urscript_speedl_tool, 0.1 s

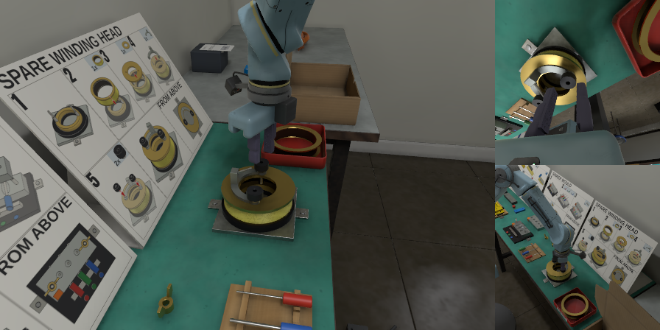R 32 292 487, 0 100 -1, 61 1 79, 31. Camera 1171, 0 56 83, 100 1 0

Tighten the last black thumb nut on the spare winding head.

speedl(in_tool([0.001, 0.000, -0.162, 0.00, 0.00, 0.00]), a=5)
rq_move(76)
